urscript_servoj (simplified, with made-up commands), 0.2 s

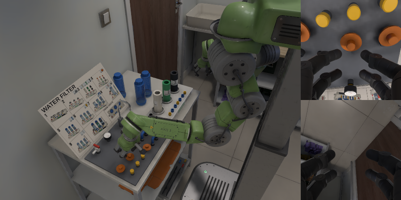R joints 40 -30 40 89 144 96 81, 344 -458 25, 17 -30 -94, 86 50 0, 47, tips 19 -32 147, 18 32 146, -18 32 147, -18 -32 147. L joints 29 -27 41 93 51 -113 -95, 428 322 67, 33 -9 -94, 26 96 0, 28, tips 18 22 147, 18 -22 147, -18 -22 146, -18 22 146. Torso joints 789. Base. Camera -12 793 912, 40 -64 -66, -87 -49 -5
right: servoj([0.7000, -0.5260, 0.7022, 1.5494, 2.5181, 1.6693, 1.4102])
right: rq_move(160)
right: set_thumb([0.019, -0.032, 0.147])
right: set_index([0.018, 0.032, 0.146])
right: set_middle([-0.018, 0.032, 0.147])
right: set_ring([-0.018, -0.032, 0.147])
left: servoj([0.5063, -0.4637, 0.7094, 1.6168, 0.8840, -1.9642, -1.6614])
left: rq_move(197)
left: set_thumb([0.018, 0.022, 0.147])
left: set_index([0.018, -0.022, 0.147])
left: set_middle([-0.018, -0.022, 0.146])
left: set_ring([-0.018, 0.022, 0.146])
set_torso([0.789])
set_base([0.000, 0.000, 0.0000])

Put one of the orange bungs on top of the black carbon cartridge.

right: set_ring([-0.018, -0.033, 0.147])
left: servoj([0.5066, -0.4518, 0.6714, 1.6012, 0.8576, -1.9093, -1.7083])
left: rq_move(196)
left: set_thumb([0.018, 0.022, 0.146])
left: set_index([0.018, -0.022, 0.146])
left: set_ring([-0.018, 0.023, 0.146])
set_base([0.000, 0.000, 0.0003])
